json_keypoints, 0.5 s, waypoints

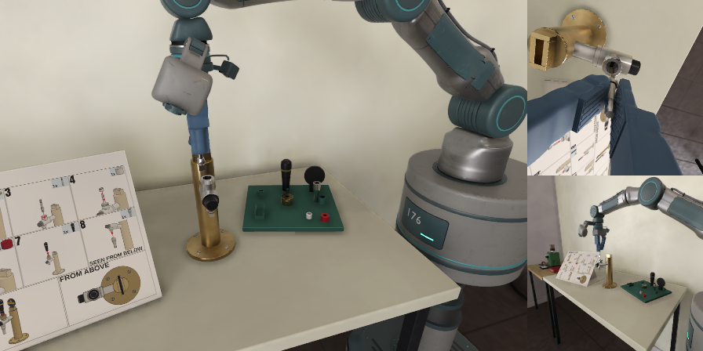R 736 -34 296, 1 1 -100, 6 100 1, 7. Base. Camera 823 519 497, -32 -84 -43, -93 36 -2
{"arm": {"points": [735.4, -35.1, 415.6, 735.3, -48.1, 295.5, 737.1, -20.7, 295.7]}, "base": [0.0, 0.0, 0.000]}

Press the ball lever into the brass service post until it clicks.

{"arm": {"points": [727.4, -37.2, 399.7, 728.0, -46.3, 279.6, 729.2, -26.3, 279.8]}, "base": [0.0, -0.1, 0.000]}
